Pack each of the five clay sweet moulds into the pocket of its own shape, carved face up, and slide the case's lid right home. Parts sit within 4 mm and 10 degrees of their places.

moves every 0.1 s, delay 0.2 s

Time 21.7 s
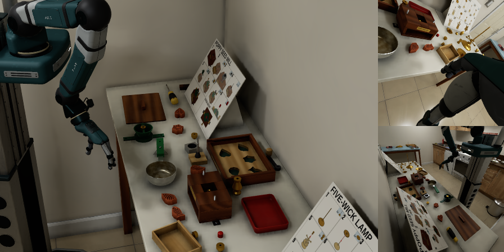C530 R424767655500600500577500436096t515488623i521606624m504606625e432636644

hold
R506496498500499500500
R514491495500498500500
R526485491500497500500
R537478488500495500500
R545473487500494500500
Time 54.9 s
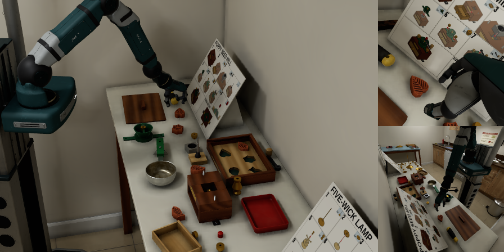C530 R485785786493598518593500536033t515514624i515580625m506543574e426659737

R508530522509509503500
R506529517508507502500
R503523508
R501514501
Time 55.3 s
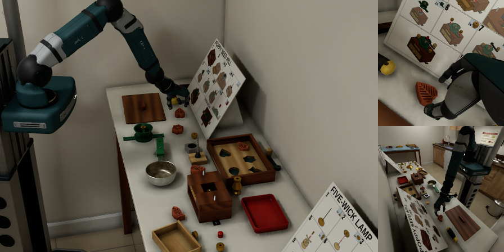C530 R487794793492596528597500526033t515513624i515580625m506543574e429668741

R500506499
hold
hold
hold
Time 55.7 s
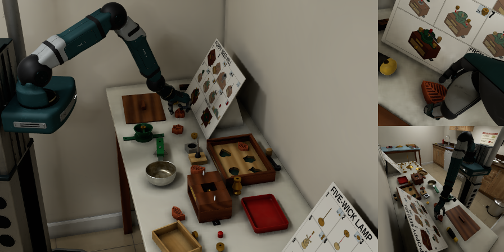C530 R488801796492595532597500523033t515513624i515580625m506543574e431675744

Rt500506500i500496500
hold
Rt500506500i500496500
Rt500504500i500496500
Rt500504500i500496500
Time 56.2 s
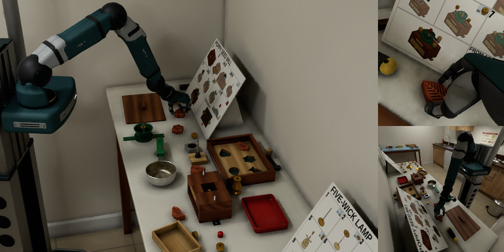C530 R488801795493595532597500523028t515517624i516577625m506543574e431675744

Rt500499500i500496500
Rt500502500i500498500
Rm500500498
R500500500498498499500t500505500i500498500m500500497
R500500501494493498500m500500497
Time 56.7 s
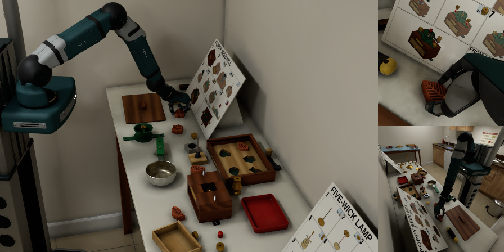C530 R488801795493595532597500523025t515519625i515574625m506543574e431675744

R500499502490487497500t500504499m500500497
R500499503486481495500i500496499
R499500504484476492500
R498500504483473490500
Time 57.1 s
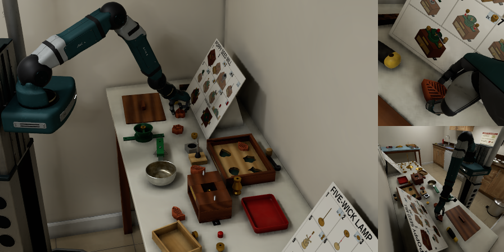C530 R488801796493598520593500536023t515521624i515574626m506543570e431675744

R498499504484473489500
R497500503485473487500
R497500502487474486500
R496500502489476486500
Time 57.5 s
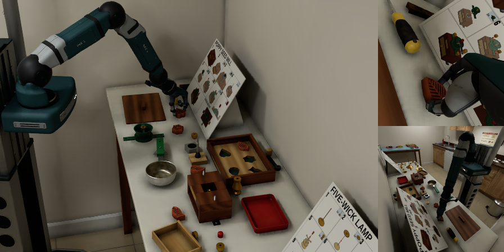C530 R488801796505600495572500570023t515520624i515574625m506543569e430674745

R497500501492481487500
R498501500494486490500
R499500500497492494500
R499500500499497498500
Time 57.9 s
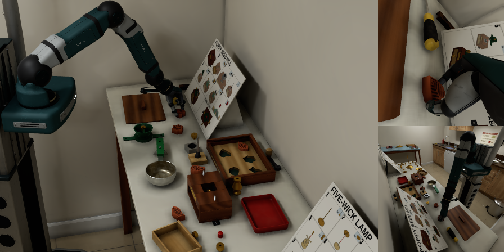C530 R488801796528595486546500589023t515520624i515574625m506543569e428674747

hold
R500500500500500500500
hold
R500493498t499508499i501493499
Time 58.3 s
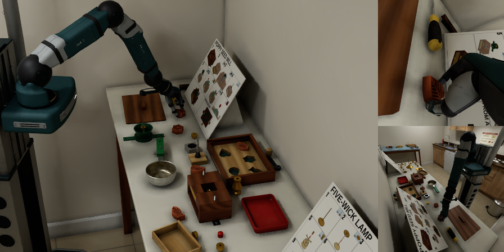C530 R487801796532594486542500591023t515520624i515574625m506543569e428674747

R500482495500501500500t500514498i502487498m500501498
R502473484500503500500t501519496i503482496m500500497
R504469466500506501500i502482496m500500497
R510470451500509501500i502481496m500500497
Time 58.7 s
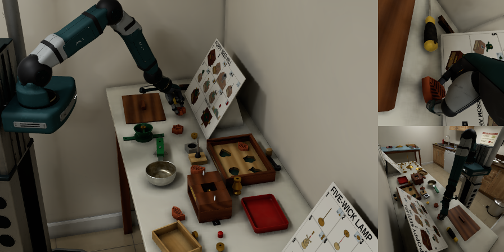C530 R488796795532594485542500591022t515521624i516573625m506544568e427671746

R516473444500512502500m500500497
R521478441500513502500t502518496m500501498
R525485439500514502500
R529492438500515502500
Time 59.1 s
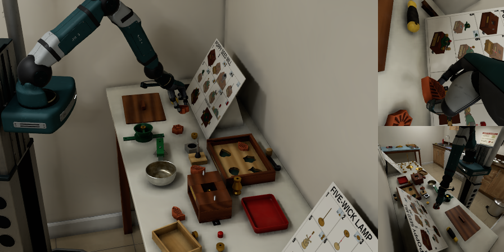C530 R492784775528594482555500584022t515522624i516572625m506544564e427659735

R533496438501515501500
R537499440501515501500
R539500441500514501500
R540501443500513501500
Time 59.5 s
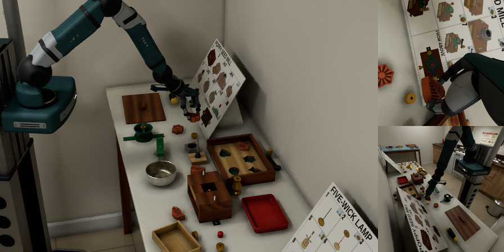C530 R504781750521595477572500570022t515521624i516572625m506545564e431655723

R542503444501513501500m500500499
R541510450501512501500
R538520457500510501500
R529525469500506500500
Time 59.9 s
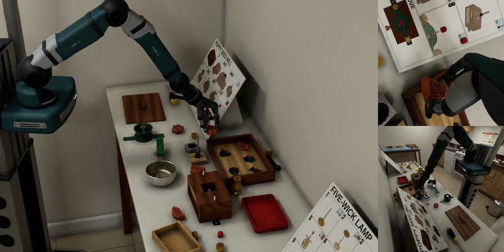C530 R521782727515596475584502554022t515521624i516572625m506545563e438659712

R517524483500503499500
R507517493500501499500
R501508497
R500502499
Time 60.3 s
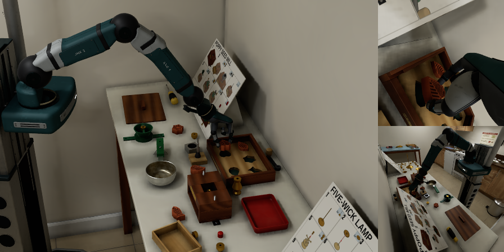C530 R532792716511596474588502547022t515521624i516572625m506545563e445671706

hold
hold
R500505500501502500500
R500509500502503500500
R500510500502502500500
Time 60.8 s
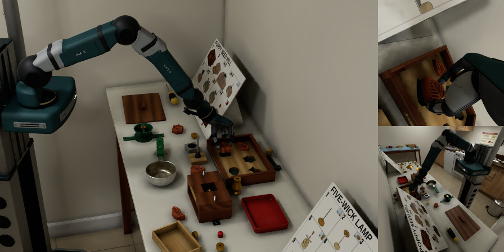C530 R532793716512596474588502547022t515521624i516572625m506545563e446673705

R500509501t503519496
R499508501
R500506500
R500504500
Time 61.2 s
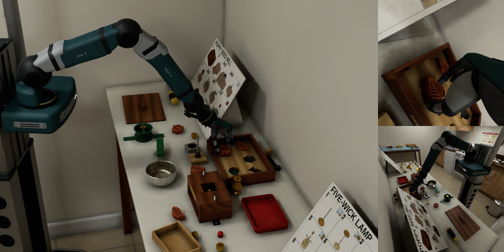C530 R532797716511596476589501545022t515521624i516572625m506545563e447676706

hold
R500500500
hold
Rt502514497i501487497
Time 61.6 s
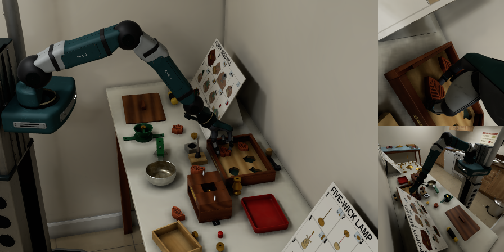C530 R532799716511596476589501545022t515521624i516572625m506545563e448678706

Rt501505499i500495499
Rt500499500i500501500
Rt500497500i500503500
Rt500496500i500504500
hold
Ri500501500m500500501
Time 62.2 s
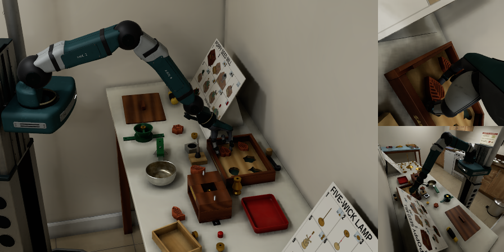C530 R532799716511596476589501545026t515518624i516575625m506545563e448678706

Rt500498500m500499502
hold
Rt500498500
hold
Rt500497500
hold
R500498499
R499488498500501500500
R498475493501502500500t500497500
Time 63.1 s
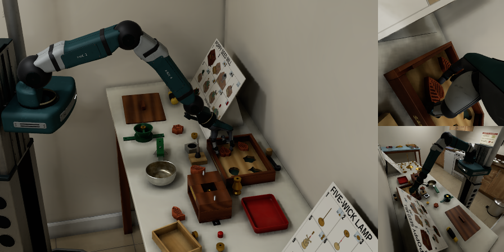C530 R532799716511596476589501545029t515517624i516577625m506544565e448678706

R495463480501505500500m500500501
R493457466502509501500t500501500m500500505
R490457455503512501500t500502500i499501500m500500506
R487459449504514501500m500500506
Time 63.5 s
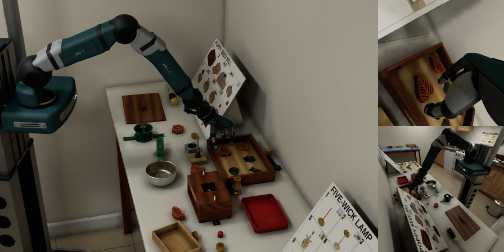C530 R531789712511597476591500542031t515514624i516576625m506544565e445670703

R483465444504515501500m500500505
R480472441504516501500t500501500
R476482438504517501500
R472491436505518501500
